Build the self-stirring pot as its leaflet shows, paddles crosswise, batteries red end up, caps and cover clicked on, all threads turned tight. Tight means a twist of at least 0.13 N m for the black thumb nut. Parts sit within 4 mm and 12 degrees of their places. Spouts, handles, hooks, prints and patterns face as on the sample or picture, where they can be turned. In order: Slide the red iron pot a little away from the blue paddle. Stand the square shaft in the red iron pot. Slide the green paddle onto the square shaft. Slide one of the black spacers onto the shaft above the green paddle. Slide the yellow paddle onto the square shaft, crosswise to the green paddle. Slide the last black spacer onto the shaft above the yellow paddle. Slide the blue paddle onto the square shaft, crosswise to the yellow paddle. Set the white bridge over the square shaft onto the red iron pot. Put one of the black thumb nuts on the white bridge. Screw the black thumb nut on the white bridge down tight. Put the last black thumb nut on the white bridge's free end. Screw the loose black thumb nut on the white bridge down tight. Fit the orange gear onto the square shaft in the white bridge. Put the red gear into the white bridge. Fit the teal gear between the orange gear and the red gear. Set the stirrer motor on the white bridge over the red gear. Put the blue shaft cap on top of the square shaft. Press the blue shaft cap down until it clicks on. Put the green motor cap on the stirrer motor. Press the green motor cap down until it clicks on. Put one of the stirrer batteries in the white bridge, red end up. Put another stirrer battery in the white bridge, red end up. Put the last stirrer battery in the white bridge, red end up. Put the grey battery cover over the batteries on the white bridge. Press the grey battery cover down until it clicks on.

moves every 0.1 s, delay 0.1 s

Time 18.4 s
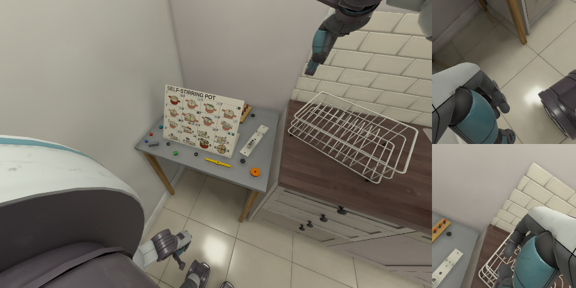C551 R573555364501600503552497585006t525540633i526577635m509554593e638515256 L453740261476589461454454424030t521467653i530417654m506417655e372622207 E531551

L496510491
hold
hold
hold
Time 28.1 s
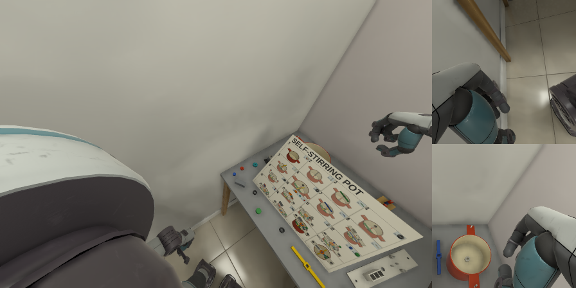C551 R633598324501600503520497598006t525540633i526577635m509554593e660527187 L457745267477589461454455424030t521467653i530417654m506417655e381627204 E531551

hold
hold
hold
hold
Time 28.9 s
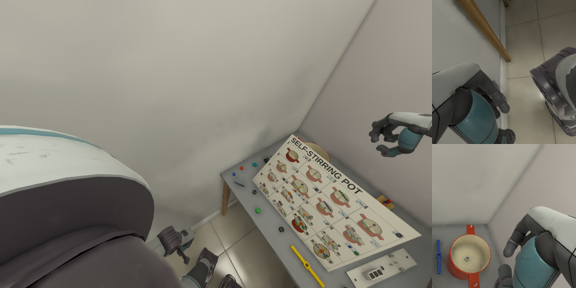C551 R633598324501600504520496598006t525540633i526577635m509554593e660528187 L456745267477589461454455424030t521467653i530417654m506417655e381627205 E531551

E480500
E451500
E417500
E385500
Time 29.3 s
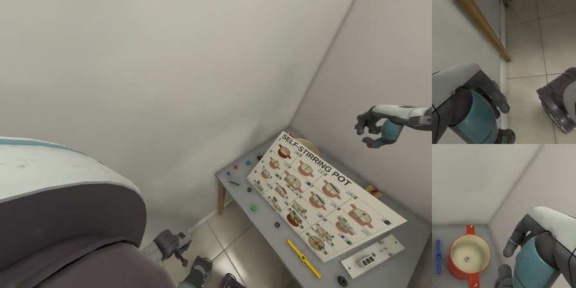C551 R623598338500600503509496600006t525540633i526577635m509554593e664528204 L453745262481589459462455419030t521467653i530417654m506417655e384627192 E525551

E362500
E349500
E349500
E362500
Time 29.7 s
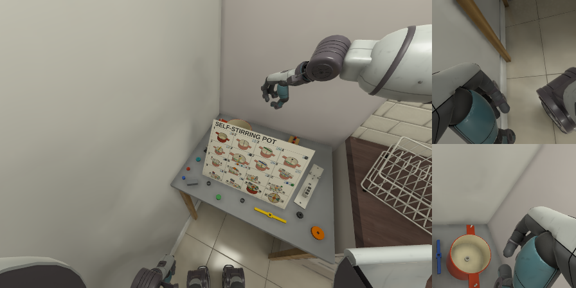C551 R546598387498600503455496589006t525540633i526577635m509554593e652528295 L443745232506589455511455411030t521467653i530417654m506417655e423627136 E493551

E387500
E421500
hold
hold
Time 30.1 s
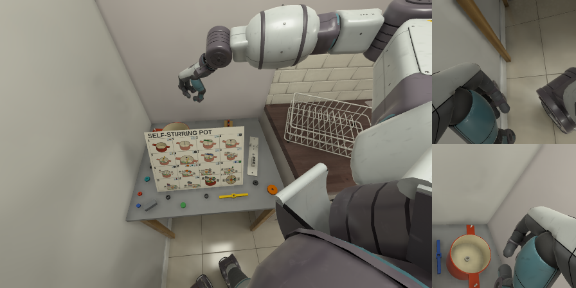C551 R472598391497600502420496559006t525540633i526577635m509554593e607528357 L448745206525589462550455426030t521467653i530417654m506417655e473627111 E466551

hold
hold
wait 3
R495507503500499500500
R489515506500498500500
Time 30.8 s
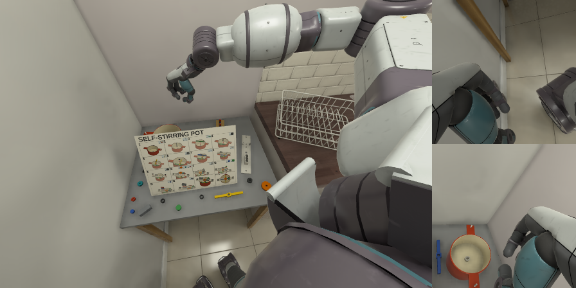C551 R465598389497600502417496556006t525540633i526577635m509554593e602528361 L449745204527589464553455428030t521467653i530417654m506417655e478627110 E464551

R481527510500497500500
R475534513500495500500
R471541515500493500500e465508515
R469543517500492500500e462509515
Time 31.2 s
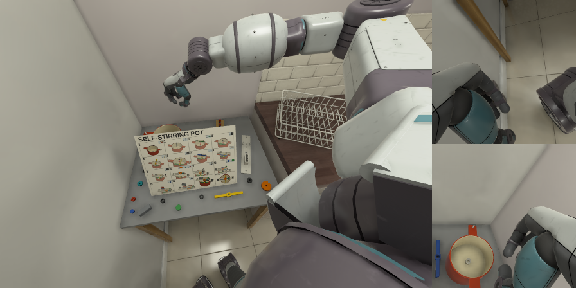C551 R458608393497600501415497552006t525540633i526577635m509554593e594530365 L449745204527589463553455428030t521467653i530417654m506417655e478627111 E464551

R468543517501492500500e460512514
R468544517501491501500e460516512
R468544517501491501500e459517511
R469545517500491501500e458519510
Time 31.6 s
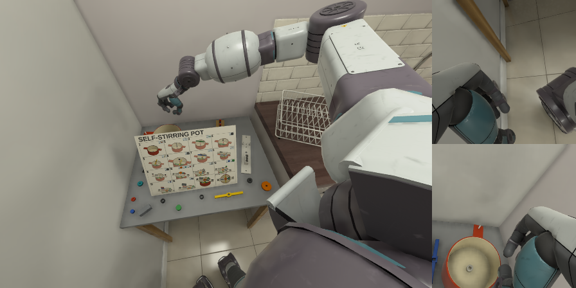C551 R445626400498600501409497541006t525540633i526577635m509554593e577535371 L449745204527589463553455428030t521467653i530417654m506417655e478627111 E464551

R469546516500492501500e458523508
R471544516501493501500e460525505
R478548512501495500500e466528502
R488553507e474531501
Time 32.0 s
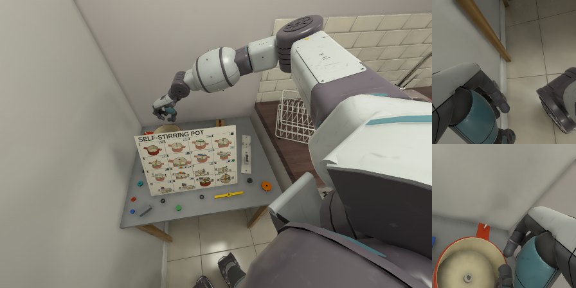C551 R433644407497600501405497530006t525540633i526577635m509554593e560543374 L449745204527589464553455428030t521467653i530417654m506417655e478627110 E464551

R496556503501499501500e481531499
R500553502e485529498
R502542506
R503532510
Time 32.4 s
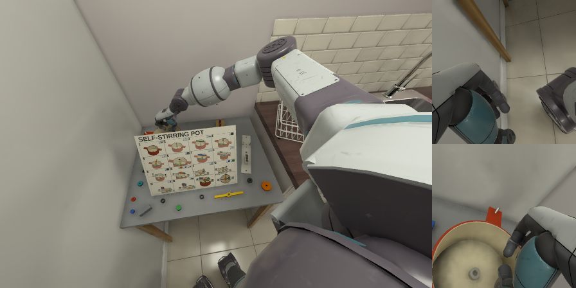C551 R429666409497600501404497528006t525540633i526577635m509554593e550556374 L449745204527589464553455428030t521467653i530417654m506417655e478627110 E464551

R504517514
R504508514
R504504514
R504502515m500501501
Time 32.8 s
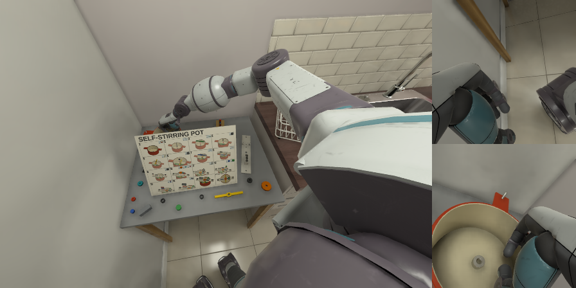C551 R430675413497600502404496527005t525540633i526577635m508554592e549563374 L449745205527589464553455428030t521467653i530417654m506417655e478627111 E464551

R505502517
R505501517
R505501517t499499501m501501502
R506501517
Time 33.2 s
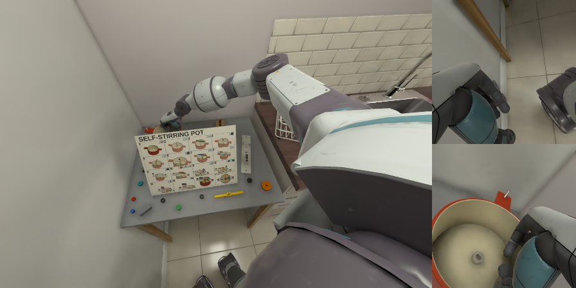C551 R431675418497600502404496527004t525541633i526577635m508554592e549565373 L449745205527589464553455428030t521467653i530417654m506417655e478627111 E464551

R506501517t498498501e500505499
R505500515m500502502
R502495505t497498501
R500488495t497497501
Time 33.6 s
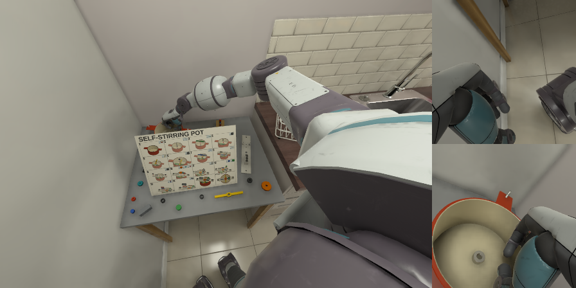C551 R433675423497600502404497527004t525541633i526577635m509554593e548567373 L449745204527589464553455428030t521467653i530417654m506417655e478627111 E464551

R499475492
R499467492t500499500m500500499
R499468496t501501499m500499499e507478503
R499477497m500499499
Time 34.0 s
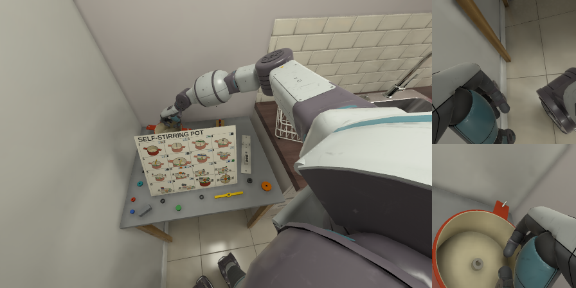C551 R432667420497600502404496528008t523538634i526577635m509555594e552560373 L449745204527589464553455428030t521467653i530417654m506417655e478627110 E464551

R499489499
hold
R500499501
hold
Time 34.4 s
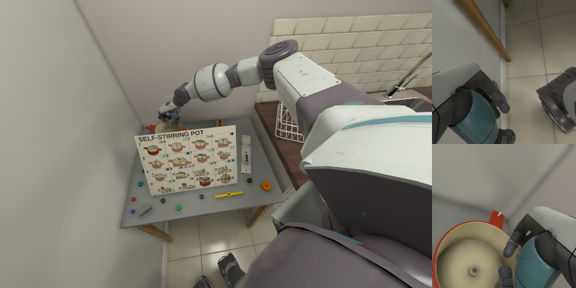C551 R432661419497600501404497528006t523539633i526577635m509555593e553556374 L449745204527589463553455428030t521467653i530417654m506417655e478627110 E464551

hold
hold
R505495499
R512490499
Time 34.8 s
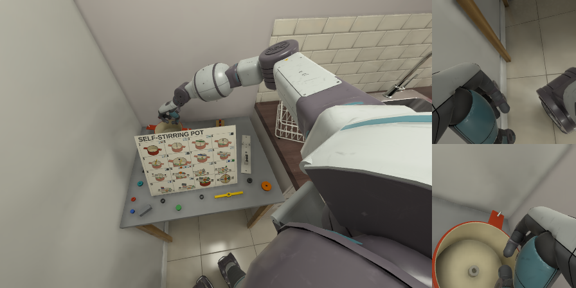C551 R432660420497600501404497528006t523539633i526577635m509555593e553556374 L449745204527589464553455428030t521467653i530417654m506417655e478627111 E464551

R526488498
R538490496500499500500
R548491495500498500500e547493494
R552490495500497501500e551494491
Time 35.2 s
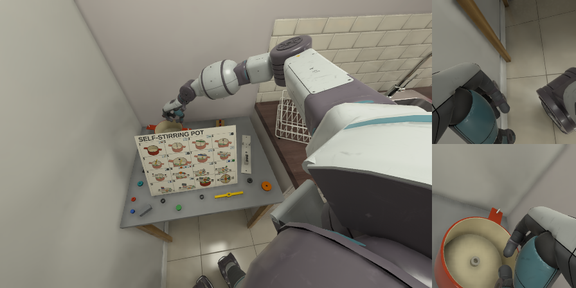C551 R442656419497600502404497527006t524539633i526577635m509555593e563553374 L449745204527589464553455428030t521467653i530417654m506417655e478627110 E464551

R554491495499496501500e552497488
R554493495499495501500e552500486
R553493494499495501500
R553493494500495501500
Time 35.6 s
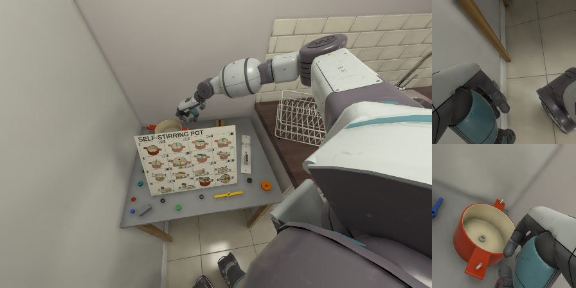C551 R463652416495600502403495522006t524539633i526577635m509555593e584551369 L449745204527589464553455428030t521467653i530417654m506417655e478627111 E464551

R553490495500495501500
R554492495499494501500
R554493495499495501500
R553493495499496501500e539496477
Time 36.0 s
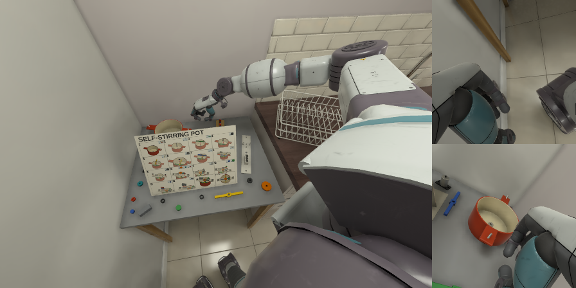C551 R485649414493600502401493515006t524539633i526577635m509555593e605552360 L449745204527589464553455428030t521467653i530417654m506417655e478627110 E464551

R549494496499497501500e534494478
R542497496
R529503497
R516507499
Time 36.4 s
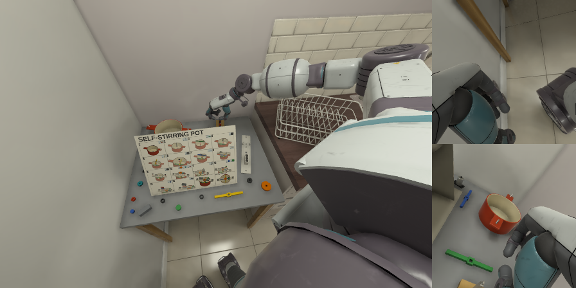C551 R505647412491600501401491511006t524539633i526577635m509555593e619550351 L449745204527589464553455428030t521467653i530417654m506417655e477627111 E464551

R505505501
R502503501
hold
hold
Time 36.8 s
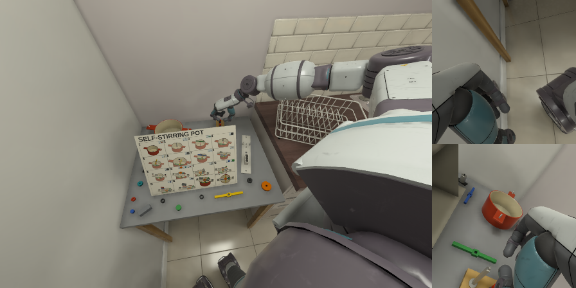C551 R510648411492600501401492511006t524539633i526577635m509555593e622551349 L449745204527589464553455428030t521467653i530417654m506417655e478627110 E464551

R499507499
R497515497
R496523496
R495526497
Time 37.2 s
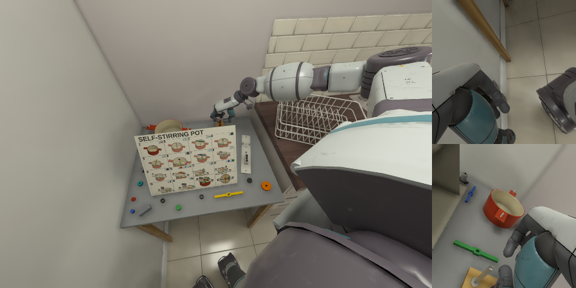C551 R509652411492600500401492511006t524539633i526577635m509555593e621552350 L449745204527589464553455428030t521467653i530417654m506417655e478627111 E464551

R497526498
R498522499
R499515500
R499511499
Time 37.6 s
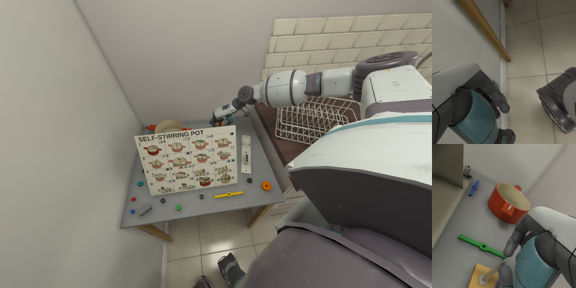C551 R508662410492600500401492511006t524539633i526577635m509555593e618555351 L449745204527589463553455428030t521467653i530417654m506417655e478627110 E464551

hold
R500502500
hold
hold
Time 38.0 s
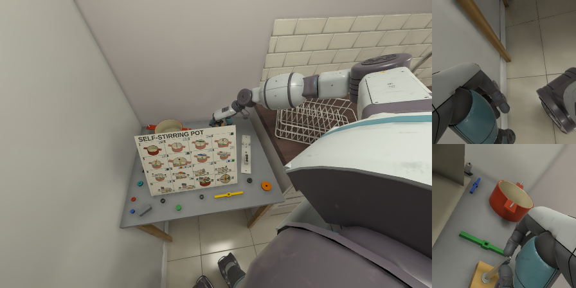C551 R508664410492600501401492511006t524539633i526577635m509555593e617557352 L449745204527589464553455428030t521467653i530417654m506417655e478627111 E464551

Rt501501500i500498500
Rt501505500i501495500
hold
Rt500504500i501495500
Rt500503500i500495500
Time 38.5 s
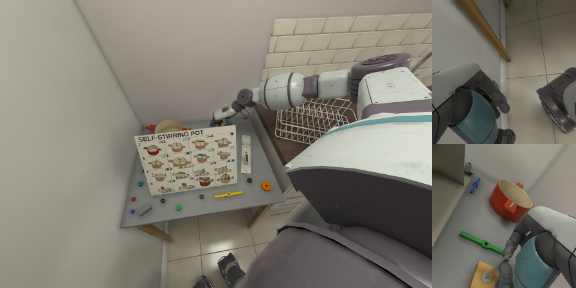C551 R508664410492600501401492511000t525543633i527572635m509555593e617557352 L449745204527589464553455428030t521467653i530417654m506417655e478627111 E464551

Rt500503500i500495500
Rt500499500i500499500
Rt500502498i500498498m500500498
Rt501506496i501495496m500499496
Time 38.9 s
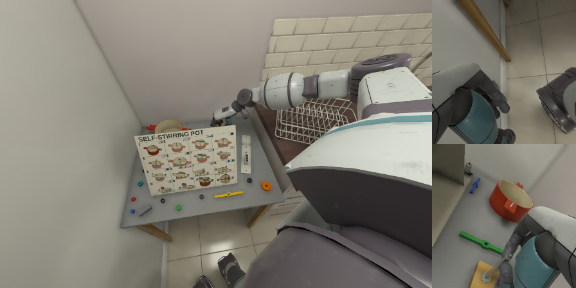C551 R508664410492600501401492511000t524544634i527569636m509554593e617557352 L449745204527589464553455428030t521467653i530417654m506417655e478627111 E464551

Rt501508496i501493496
R500499500m500500496
R499492499m500500496e501494500
R498484498t501507497m500500496e503490499
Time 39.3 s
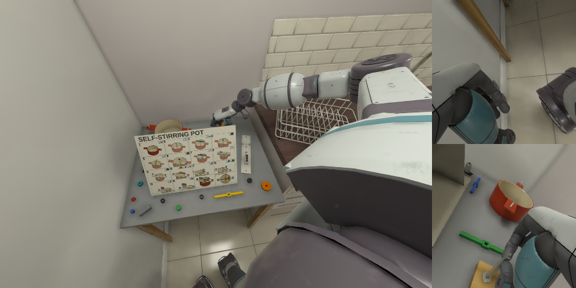C551 R508664410492600501401492511000t524545632i527568635m509554588e617557352 L449745204527589464553455428030t521467653i530417654m506417655e478627110 E464551

R493473496i502493497m500500496
R487467492m500500496
R478461490
R469460489i500493497m500500496
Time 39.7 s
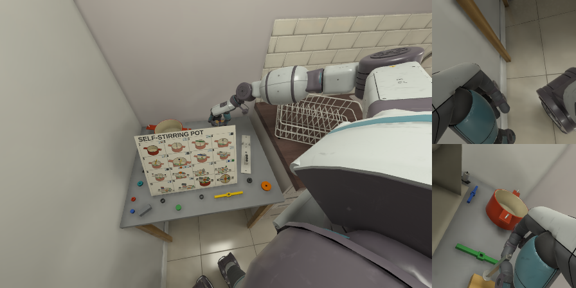C551 R504653408492600501401492511000t524545632i529568635m509554583e618552351 L449745204527589464553455428030t521467653i530417654m506417655e477627111 E464551

R459466491500501500500
R451475494500502500500e474491518
R446485497500502500500t501508497m500502499
R443491500500502500500
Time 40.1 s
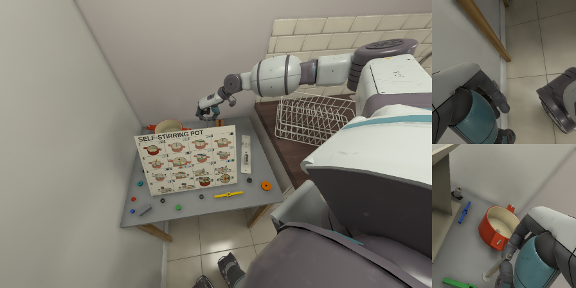C551 R486640405492600501401492513000t524545632i527568635m509554580e613549356 L449745204527589463553455428030t521467653i530417654m506417655e477627111 E464551

R443496500500503500500
R444498500500503500500e454497522
R444499501500503500500e451496521
R444500501e451497518
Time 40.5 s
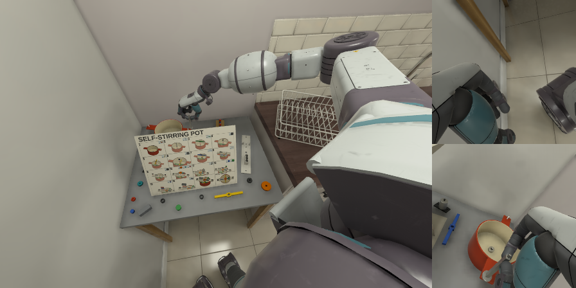C551 R463639405493600501402493516000t524545633i527568635m509556579e595548365 L449745204527589463553455428030t521467653i530417654m506417655e478627111 E464551

R444504503501502501500e450501516
R446510506501503501500e449504513
R453523509e450512510
R461532513501502500500e454518507
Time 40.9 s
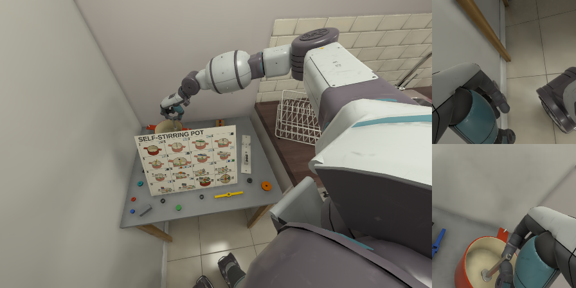C551 R440641407492600501402492520000t524545633i527568635m509556579e574548372 L449745204527589463553455428030t521467653i530417654m506417655e478627111 E464551

R473540515e463524503
R483541515e472526501
R491530514501501501500e482521499
R495522509e488515498
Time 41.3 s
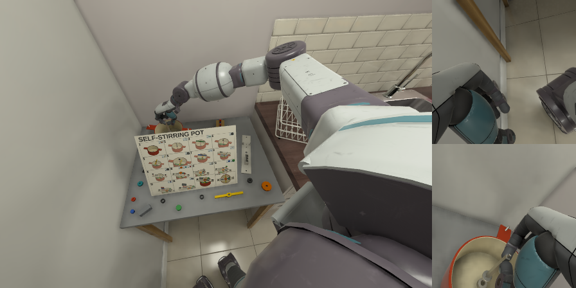C551 R429656412493600501402493521000t524545633i527568635m509556579e558556374 L449745204527589463553455428030t521467653i530417654m506417655e478627110 E464551

R498511505e495507499
hold
hold
hold
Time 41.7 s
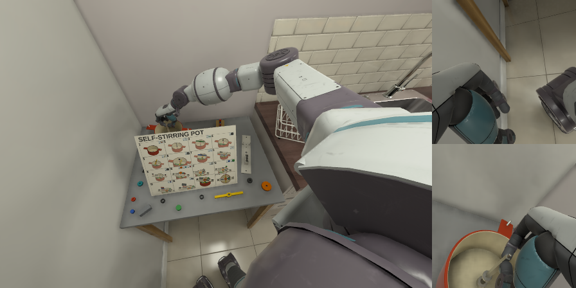C551 R428661414493600501403493521000t524545633i527568635m509556579e554561373 L450745204527589463553455428030t521467653i530417654m506417655e478627110 E464551

hold
hold
R501501500
hold
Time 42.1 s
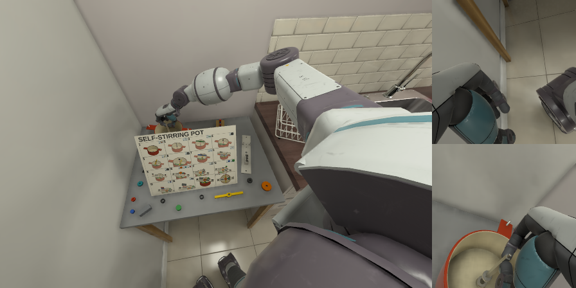C551 R428661414492600502403492522000t524545633i527568635m509556579e554560373 L449745204527589463553455428030t521467653i530417654m506417655e478627110 E464551

hold
hold
R500501500
R500502500499502500500
R500504501499503500500
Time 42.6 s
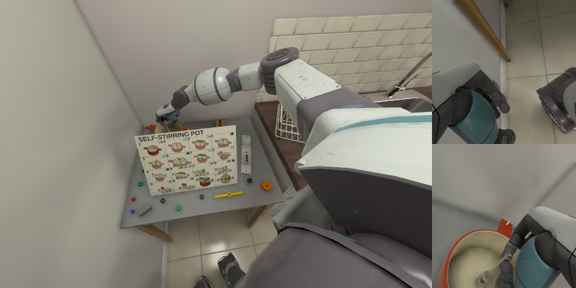C551 R429661414492600502403492522000t524545633i527568635m509556579e554561373 L449745204527589464553455428030t521467653i530417654m506417655e478627110 E464551

R501505501499505500500
R501506501498505500500
R501505501499504500500
R500505501499503500500
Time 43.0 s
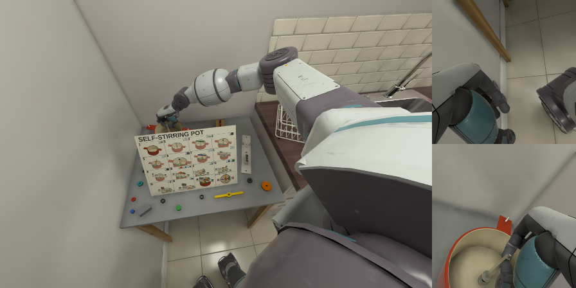C551 R429663414492600500404493528000t524545633i527568635m509556579e554560373 L449745204527589464553455428030t521467653i530417654m506417655e478627110 E464551

R500505500
R500506500
R500506500
R500505500
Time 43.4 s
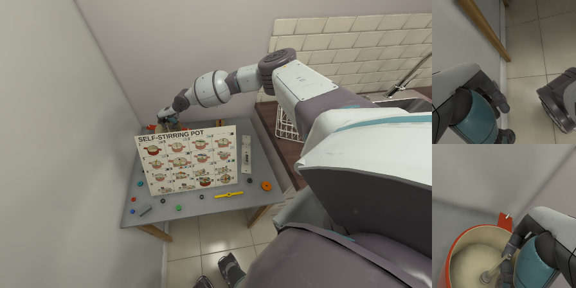C551 R429665415492600499405493530000t524545633i527568635m509556579e553561373 L449745204527589463553455428030t521467653i530417654m506417655e478627110 E464551

R500503500
hold
hold
hold
Rt501505498i501495497
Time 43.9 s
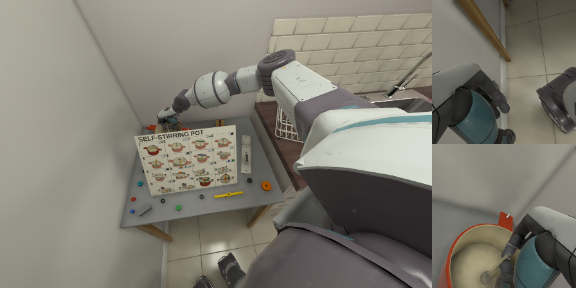C551 R429666415492600499405493530000t524545633i527568635m509556579e553562373 L449745204527589464553455428030t521467653i530417654m506417655e478627111 E464551

R500501500t500502499i500498499
Rt500499500i500500501
Ri500501500
Rt500499500
Rt500499500i500501500
Rt500497500i499503500
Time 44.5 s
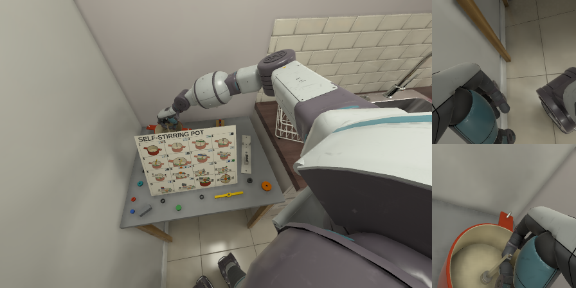C551 R429666414492600499405493530000t524543633i527569635m509556579e553562373 L449745204527589464553455428030t521467653i530417654m506417655e478627110 E464551

Rt500495500i499505500
Rt500497500m500500501
R500499500i499503500m500499505
Rt500501500i500502500m500500507
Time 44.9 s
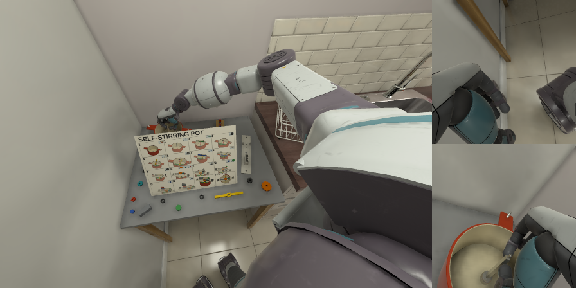C551 R429666415492600499405493530005t524540633i527574635m509556580e553562373 L449745204527589464553455428030t521467653i530417654m506417655e478627110 E464551

Rm500500507
Rm500500507
Rm500499506
R500496501t500497501i499503500m500499504
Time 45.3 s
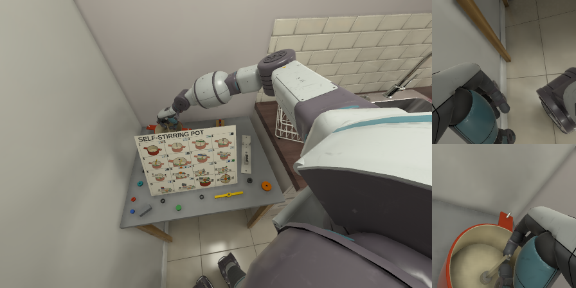C551 R429666415492600499405493530005t524540633i527576635m509555589e553562373 L449745204527589464553455428030t521467653i530417654m506417655e478627110 E464551

R500489500t500493501i499507500
R502480498t500490501i499510500m500500501e505483502
R506473493t500491500i499509500e511477502
R515472487500498499500
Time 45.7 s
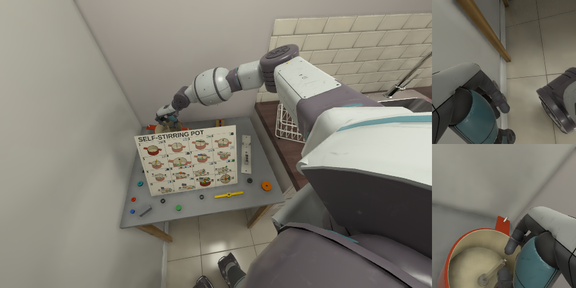C551 R429660414492600500405493530017t524532634i526584635m509554592e554559374 L449745204527589464553455428030t521467653i530417654m506417655e478627110 E464551

R527479481500494499500
R535488483500489499500
R536496489500484500500
R531502494499482499500
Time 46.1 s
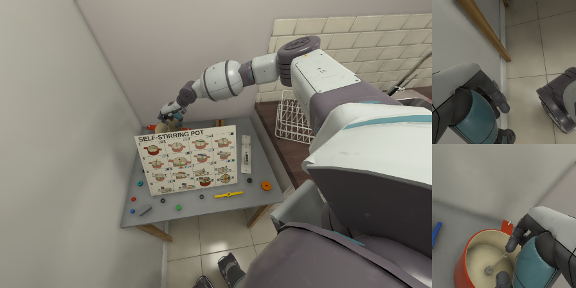C551 R440652408493600500402493520022t524529633i525588635m509554592e566553373 L449745204527589464553455428030t521467653i530417654m506417655e478627111 E464551

R527507497499481499500
R524507499499481499500
R524507499500481499500
R523506500500481500500e507511497
